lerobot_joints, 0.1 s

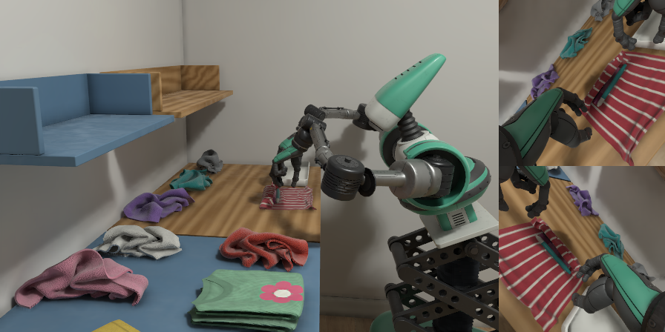R joints -32 114 74 122 87 -70 39, 547 -188 89, -5 -5 -100, 95 32 -6, 30, tips 15 25 124, 24 69 125, 7 70 125, -10 40 66, -21 39 60. L joints 119 35 -75 114 71 -89 58, 545 24 88, -5 6 -100, -95 31 7, 30, tips 15 -24 124, 24 -69 126, 6 -69 125, -10 -40 66, -21 -39 59. Torso joints 55. Base. Camera 437 1544 511, 15 -96 -23, -99 -15 0
{"right_j1.pos": -31.9, "right_j2.pos": 114.0, "right_j3.pos": 73.7, "right_j4.pos": 121.9, "right_j5.pos": 87.4, "right_j6.pos": -69.6, "right_j7.pos": 38.7, "right_grip.pos": 31, "right_thumb_x.pos": 14.9, "right_thumb_y.pos": 24.5, "right_thumb_z.pos": 124.3, "right_index_x.pos": 24.0, "right_index_y.pos": 69.2, "right_index_z.pos": 125.3, "right_middle_x.pos": 6.5, "right_middle_y.pos": 69.8, "right_middle_z.pos": 125.5, "right_ring_x.pos": -9.7, "right_ring_y.pos": 40.0, "right_ring_z.pos": 65.9, "right_little_x.pos": -21.4, "right_little_y.pos": 39.1, "right_little_z.pos": 59.9, "left_j1.pos": 119.0, "left_j2.pos": 35.4, "left_j3.pos": -75.2, "left_j4.pos": 114.1, "left_j5.pos": 70.9, "left_j6.pos": -89.2, "left_j7.pos": 57.9, "left_grip.pos": 32, "left_thumb_x.pos": 14.7, "left_thumb_y.pos": -23.9, "left_thumb_z.pos": 124.3, "left_index_x.pos": 23.7, "left_index_y.pos": -69.4, "left_index_z.pos": 125.5, "left_middle_x.pos": 6.0, "left_middle_y.pos": -69.2, "left_middle_z.pos": 125.3, "left_ring_x.pos": -9.9, "left_ring_y.pos": -40.2, "left_ring_z.pos": 65.8, "left_little_x.pos": -21.4, "left_little_y.pos": -38.6, "left_little_z.pos": 59.4, "t1.pos": 55.1, "forward.pos": 0.0, "left.pos": 0.0, "turn_left.pos": 0.0}

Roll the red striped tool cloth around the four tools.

{"right_j1.pos": -34.0, "right_j2.pos": 114.0, "right_j3.pos": 76.0, "right_j4.pos": 121.4, "right_j5.pos": 87.5, "right_j6.pos": -71.6, "right_j7.pos": 42.1, "right_grip.pos": 31, "right_thumb_x.pos": 14.9, "right_thumb_y.pos": 24.7, "right_thumb_z.pos": 124.3, "right_index_x.pos": 23.6, "right_index_y.pos": 69.9, "right_index_z.pos": 125.2, "right_middle_x.pos": 6.2, "right_middle_y.pos": 69.9, "right_middle_z.pos": 125.0, "right_ring_x.pos": -9.8, "right_ring_y.pos": 40.0, "right_ring_z.pos": 66.0, "right_little_x.pos": -21.3, "right_little_y.pos": 39.2, "right_little_z.pos": 59.5, "left_j1.pos": 119.5, "left_j2.pos": 35.1, "left_j3.pos": -75.7, "left_j4.pos": 113.4, "left_j5.pos": 72.1, "left_j6.pos": -89.9, "left_j7.pos": 61.3, "left_grip.pos": 32, "left_thumb_x.pos": 14.9, "left_thumb_y.pos": -23.2, "left_thumb_z.pos": 124.2, "left_index_x.pos": 23.4, "left_index_y.pos": -70.2, "left_index_z.pos": 125.3, "left_middle_x.pos": 6.2, "left_middle_y.pos": -69.4, "left_middle_z.pos": 125.9, "left_ring_x.pos": -10.0, "left_ring_y.pos": -40.2, "left_ring_z.pos": 65.7, "left_little_x.pos": -20.8, "left_little_y.pos": -38.7, "left_little_z.pos": 58.7, "t1.pos": 56.2, "forward.pos": 0.0, "left.pos": 0.0, "turn_left.pos": 0.0}
